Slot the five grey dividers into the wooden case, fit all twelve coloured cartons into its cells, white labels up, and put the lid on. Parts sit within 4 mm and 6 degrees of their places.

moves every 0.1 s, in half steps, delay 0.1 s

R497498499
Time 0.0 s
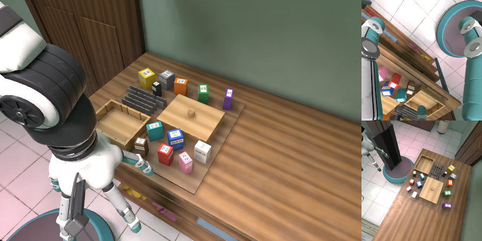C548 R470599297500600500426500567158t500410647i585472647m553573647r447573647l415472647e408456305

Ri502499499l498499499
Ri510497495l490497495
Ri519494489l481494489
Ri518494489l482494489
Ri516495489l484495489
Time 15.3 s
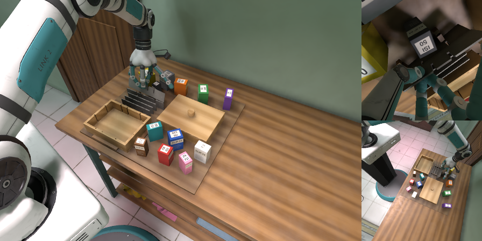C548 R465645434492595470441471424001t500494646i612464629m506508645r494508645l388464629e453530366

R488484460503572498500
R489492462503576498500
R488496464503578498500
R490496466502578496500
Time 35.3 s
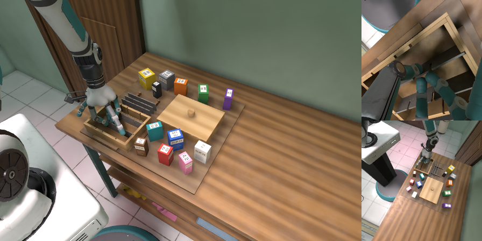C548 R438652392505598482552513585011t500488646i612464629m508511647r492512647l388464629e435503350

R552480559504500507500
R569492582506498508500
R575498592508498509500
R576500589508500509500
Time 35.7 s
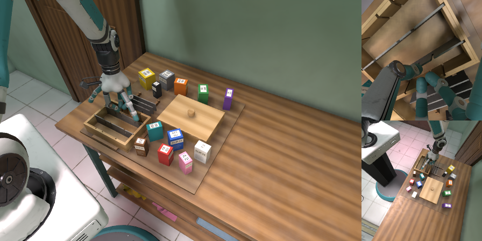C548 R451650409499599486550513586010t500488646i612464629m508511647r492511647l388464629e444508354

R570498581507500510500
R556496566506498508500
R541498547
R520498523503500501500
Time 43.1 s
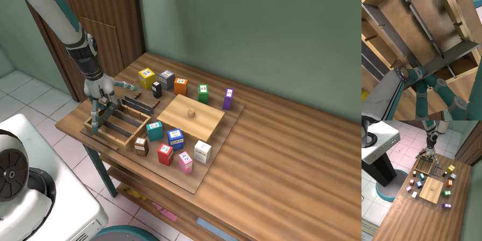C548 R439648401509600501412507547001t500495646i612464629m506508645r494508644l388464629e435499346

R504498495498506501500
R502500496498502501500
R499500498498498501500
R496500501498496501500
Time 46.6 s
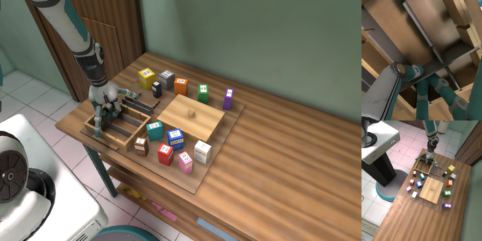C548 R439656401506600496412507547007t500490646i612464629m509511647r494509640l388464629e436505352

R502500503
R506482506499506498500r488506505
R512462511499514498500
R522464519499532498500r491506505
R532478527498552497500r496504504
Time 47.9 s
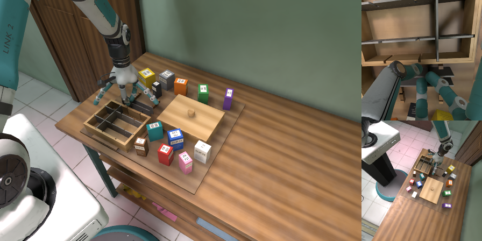C548 R455650415498598482512518598011t500488647i612464629m509511647r492512646l388464629e447513358

R533498524494558502500
R528498520497542502500
R517498511500522500500
hold
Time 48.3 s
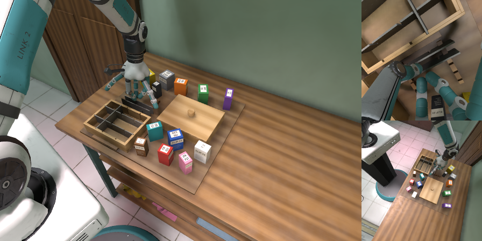C548 R461650420489598481548522585011t500488647i612464629m509511647r492512647l388464629e452518360

hold
hold
R502510499500500500500
R502520499
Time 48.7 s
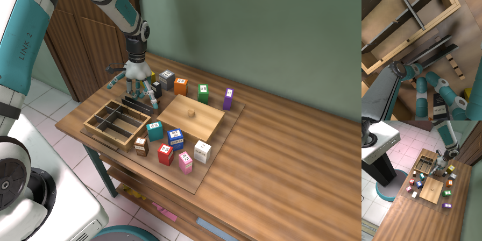C548 R461650420490598481548522585011t500488647i612464629m509511647r492512647l388464629e452519360

R501524497
R499524496
R499518496
R501512497
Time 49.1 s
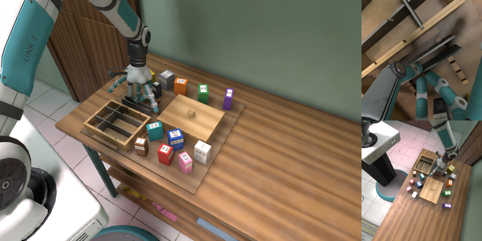C548 R461656420489598481548522585011t500488647i612464629m509511647r492512647l388464629e453522362

R501508497
R501506497
hold
hold
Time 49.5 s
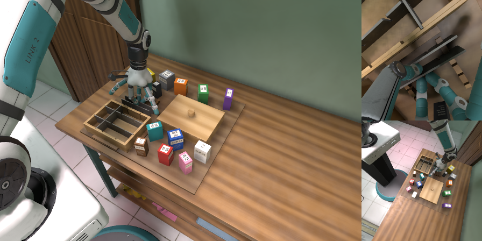C548 R461658420489598481548522585011t500488647i612464629m509511647r492512647l388464629e453523363

hold
Rt500507498m493491494r507491494
hold
Rm493491494r506491494
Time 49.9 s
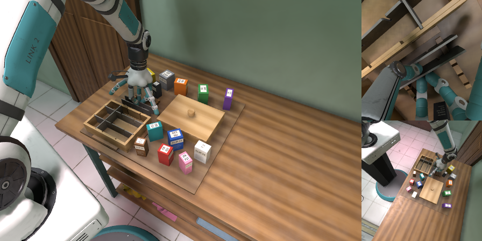C548 R461658420489598481548522585004t500491646i612464629m507508645r494508645l388464629e453523363

Rt500507496m493492493r507491493
Rt500511494m493492493
Rt500514492m492492493
Rt500516491
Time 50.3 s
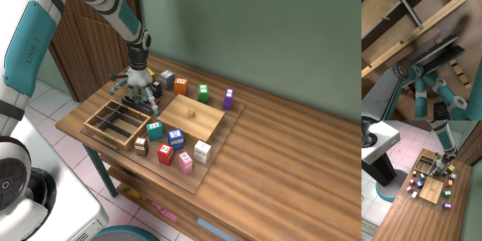C548 R461658420489598481548522585001t500492646i612464629m506506644r494506644l388464629e453523363

Rt500517490
Rt500518489r508492493
Rt500518488
Rt500518487
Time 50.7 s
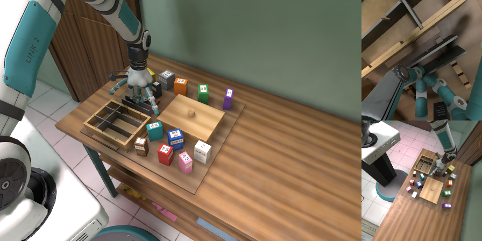C548 R461658420489598481548522585001t500494646i612464629m506508644r494508645l388464629e453523363

Rt500517487m494492494
Rt500516488
Rt500515488r506491494
R501494497
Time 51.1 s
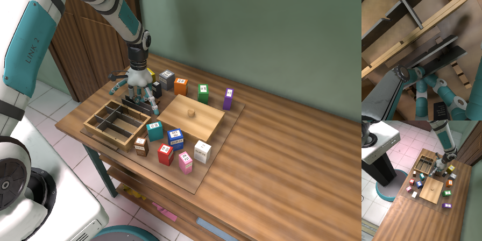C548 R461658420489598481548522585001t500494645i612464629m506508645r494508645l388464629e453523363

R501480497
R501460497500502500500
R498440494500504500500
R493430486500512500500
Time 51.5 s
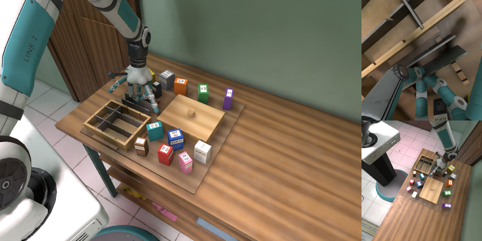C548 R461652420489598481549522584001t500494645i612464629m506508644r494508645l388464629e452518360

R483446471503532501500
R474470457506552501500
R472486454506568501500
R472492454506576498500
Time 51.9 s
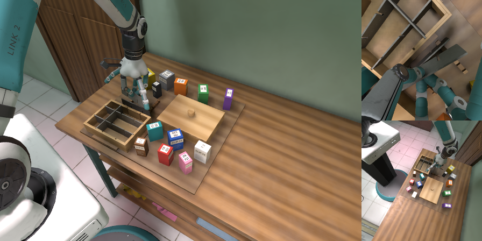C548 R457642414485598488571520567001t500494645i612464629m506508644r494508645l388464629e451506351

R473496456506580498500
R473496456506580498500
R473498456505578497500
R473498456504578495500
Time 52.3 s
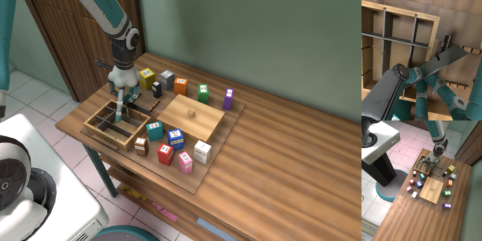C548 R451642405483599502597516515001t500494645i612464629m506508644r494508645l388464629e448497343

R471498457504574495500
R471498457504568495500
R472498458502556496500
R478498467501540497500
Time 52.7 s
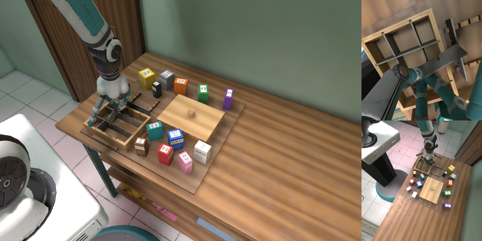C548 R445642396491599512592513463001t500494645i612464629m506508644r494508645l388464629e443492337

R487498480500520500500
R497498492500506500500
hold
hold
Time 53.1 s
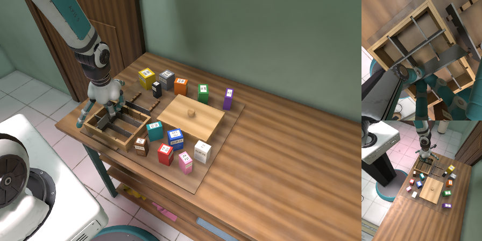C548 R443642393494599513586512451001t500494645i612464629m506508644r494508645l388464629e441491335

R501508497496500493500
R501518497491500487500
R501516497492500488500
R501508497
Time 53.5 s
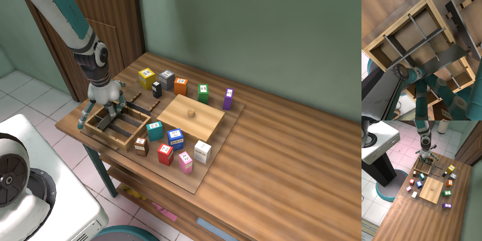C548 R443645393500600509587505451001t500494645i612464629m506508644r494508645l388464629e440493339

R499502498502502499500
R497500499
R496500501
R496500501
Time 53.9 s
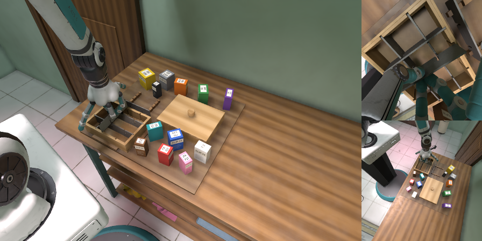C548 R443646393501600509587504450001t500494645i612464629m506508644r494508645l388464629e439494339

R499502498498500501500
R501506497497498502500
R502508496497496502500
R502506496497498502500
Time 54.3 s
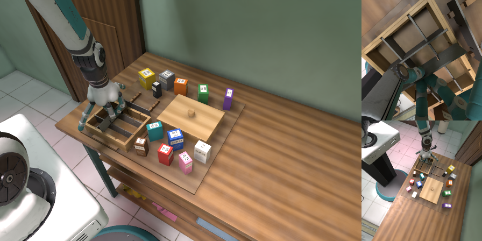C548 R442647394500600508587504451001t500494645i612464629m506508644r494508645l388464629e440495341

R502502496
R504500495500504500500
R504500495500506500500
R505498497498504501500
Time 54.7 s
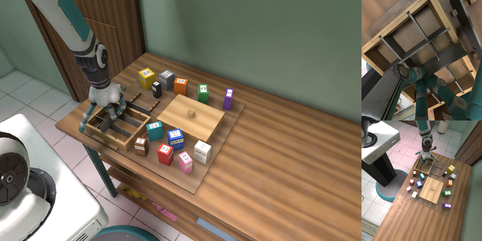C548 R443648393499600506586504450001t500494645i612464629m506508644r494508645l388464629e440495341

R502498499
R499500498498498501500
R497500499498494501500
R496500501497494502500
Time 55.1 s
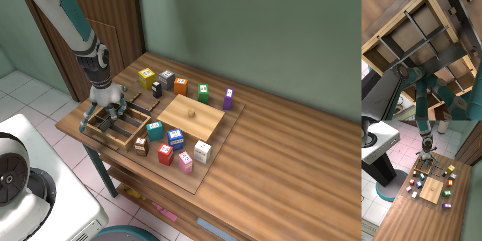C548 R443648393499600505586504450001t500494645i612464629m506508645r494508645l388464629e440496342

R498500501497498502500
R502500499497502502500
R502500499
hold
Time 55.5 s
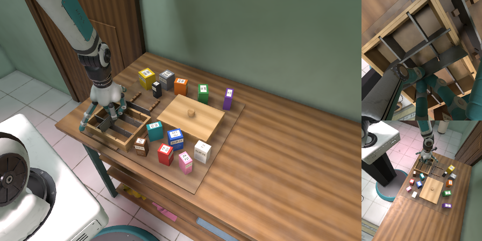C548 R443649394497600502587504451001t500494645i612464629m506508644r494508645l388464629e441497343

hold
hold
R501498497498500501500
R502500499
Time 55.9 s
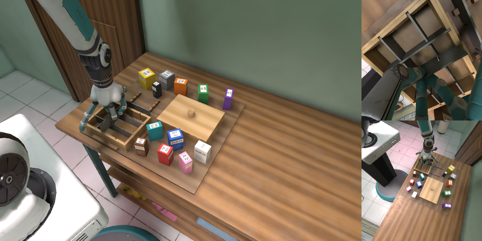C548 R443649394497600502587504451001t500494645i612464629m506508644r494508645l388464629e441497343

R502506499
R501512497
R501518497
R501520497
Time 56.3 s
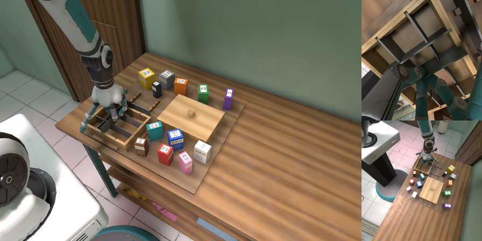C548 R443652394497600501587504451001t500494645i612464629m506508645r494508645l388464629e441499345

R501520497
R499520498
R499514498
R501506497
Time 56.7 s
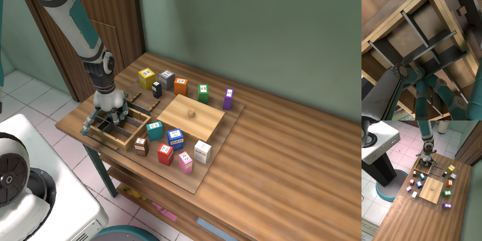C548 R443656394497600501587504450001t500494645i612464629m506508645r494508645l388464629e441502348

R501502497
hold
hold
Rt500491502m503504500r497504500
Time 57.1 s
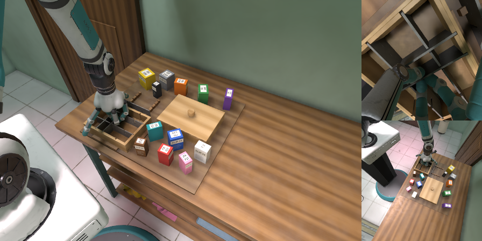C548 R443656394497600501587504451001t500494645i612464629m506508645r494508645l388464629e442502349

Rt500490502
hold
Rt500494502m503505500r497504500
Rt500500501m501502500r496504500
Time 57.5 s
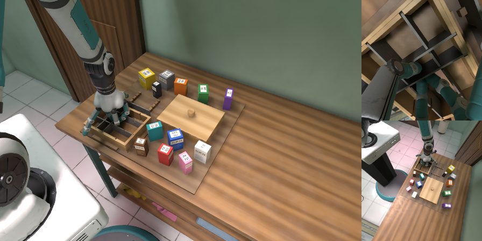C548 R443656394497600501587504451012t500486646i612464629m509512644r493510643l388464629e442502349

Rt500503501
Rt500506500r494504501
Rt500504500r492506503
Rt500501500r491507505
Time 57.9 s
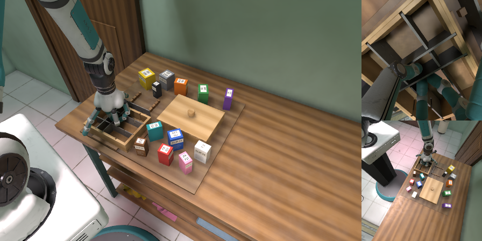C548 R443656394497600501587504451011t500490647i612464629m510513644r492512642l388464629e442502349

Rt500498500r492505505
Rr493503504
Rr494501503
R500498493r495501503
R503480498499496503500r495500503
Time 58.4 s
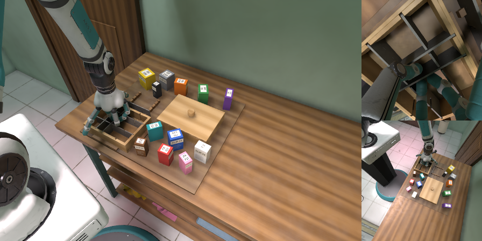C548 R443656394497600501587503451014t500488647i612464629m510513644r490513645l388464629e442502348

R508462504501488502500r496500502
R515464519503468501500r501499499
R522480529501448502500m499499501r505499499
R525492534501432504500m498498501r505498500
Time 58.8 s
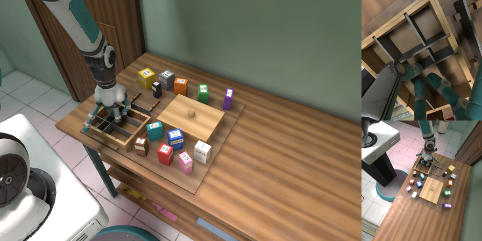C548 R445650397496600501594504467015t500488647i612464629m510513644r487513646l388464629e443499346

R524496532501424504500
R524498529501422504500m499499501r502499500
R522498529501422504500
R522498529501422504500m500500501
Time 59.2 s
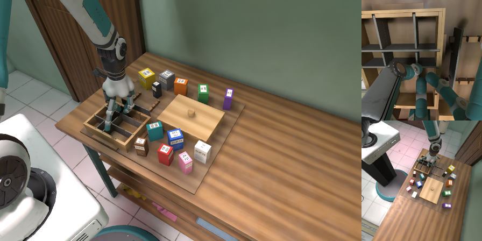C548 R451650404492600497597508522012t500488647i612464629m508512646r491512647l388464629e447503349

R523496531499422503500
R523498531499426503500
R523498531499432503500
R520498527499444503500
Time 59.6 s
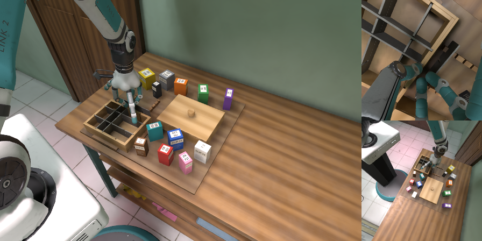C548 R455650411493599492569511571011t500488647i612464629m509512647r491512646l388464629e449508353

R518498524498460501500
R512498514500480500500
R504498502500494500500
hold
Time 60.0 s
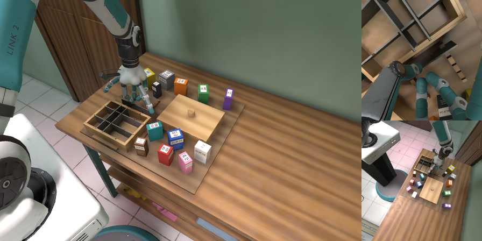C548 R459650416494599490549512586011t500488647i612464629m508512647r491512646l388464629e450511355

hold
R499510496
R499522496502500499500
R499526496
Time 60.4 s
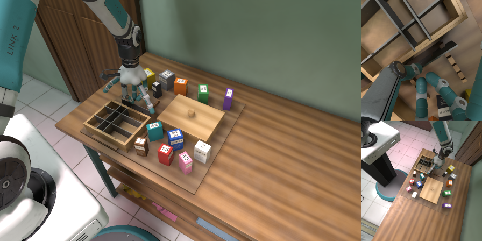C548 R459651415494599490549512586011t500488647i612464629m508512647r491512646l388464629e450512356

R501522497
R501518497
R501512497
R501508497
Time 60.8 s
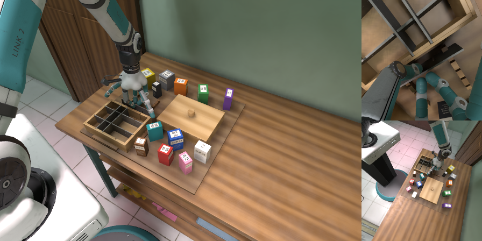C548 R459656415494599490549512586011t500488647i612464629m508512647r491512646l388464629e450515358

R499506498
hold
hold
hold
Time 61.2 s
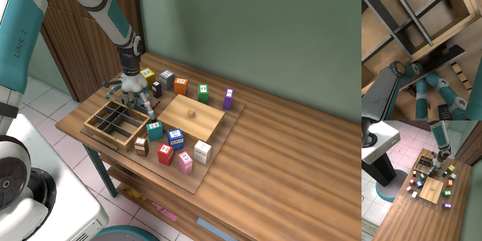C548 R458658415494599490549511586011t500488647i612464629m508512647r491512646l388464629e450516359

Rt500508498m493491494r507491494
hold
Rt500506498m493491494r507491494
Rt500506496m493492493r507492494
Rt500509494m493492493r507492494
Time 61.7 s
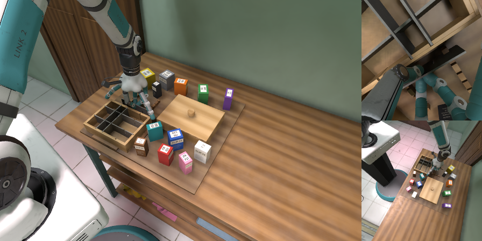C548 R458658415494599490549511586002t500492647i612464629m506507644r494507644l388464629e450516359

Rt500512492m493492493r507492494
Rt500514491r507492494
Rt500516489r507492493
R501498497t500518489m492492493r508492493
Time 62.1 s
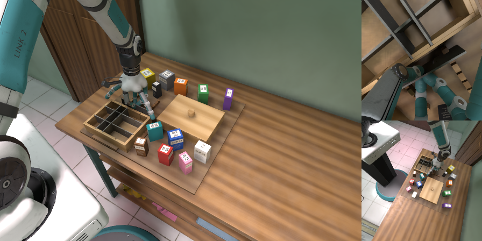C548 R458658415494599490549511586001t500492646i612464629m506506643r494506644l388464629e450516359

Rt500517489
Rt500517490
hold
R501494497t500517489
R501480497t500518488
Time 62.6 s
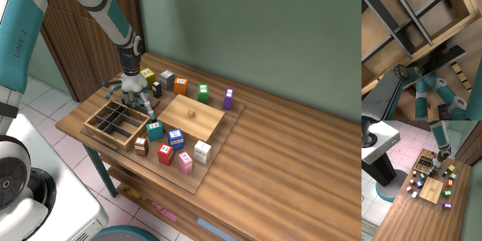C548 R459658415494599490549511586001t500494646i612464629m506507644r494507644l388464629e450515359

R501462497
R500442493499496498500
R498432487499490498500
R497446471499470498500
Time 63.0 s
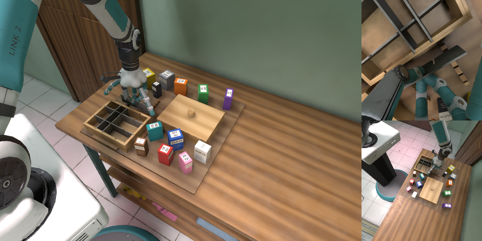C548 R459648415495599490548511587001t500494646i612464629m506508644r494508644l388464629e449508353

R497468456501450497500
R496484450501434497500
R496492450502424496500
R495496453502420496500
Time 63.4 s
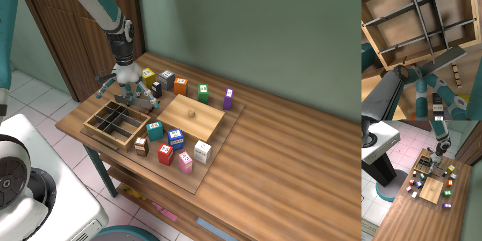C548 R458642406501599490509510599001t500494646i612464629m506508644r494508644l388464629e446501347

R495496453502420496500
R497498452502422496500
R497498452502422496500
R497498452503426498500
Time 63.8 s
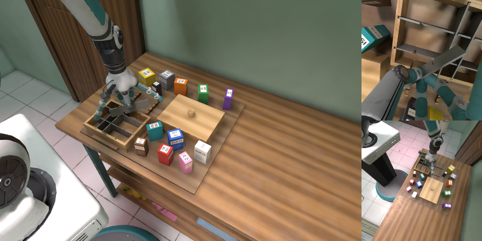C548 R457642396509599495452509587001t500494646i612464629m506508644r494508644l388464629e444495341

R497498452503432498500
R498498453503444498500
R498498461503458501500
R499498477501478502500
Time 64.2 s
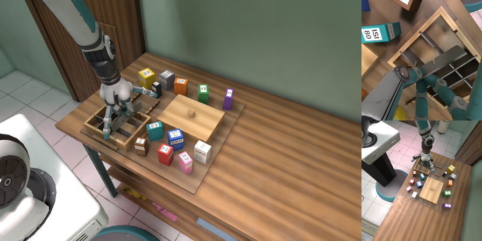C548 R457642387511599503417508555001t500494646i612464629m506508644r494508644l388464629e443491335

R499498491500494500500
hold
hold
R502508499498500497500
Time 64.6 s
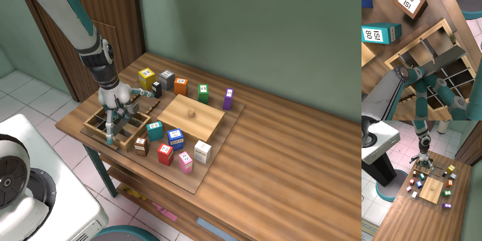C548 R457642385511599504414508550001t500494646i612464629m506508644r494508644l388464629e443490334

R504516499498500494500
R503514498
R501508497
R499502498
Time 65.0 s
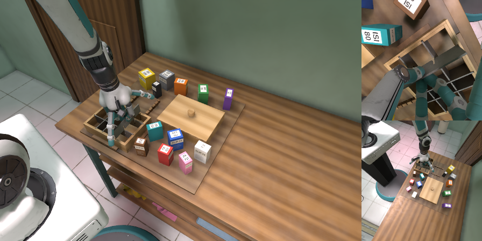C548 R457645385513599503414510550001t500494646i612464629m506508644r494508644l388464629e443492337

R497500499
R496500501500502500500
R496502501
R497504499
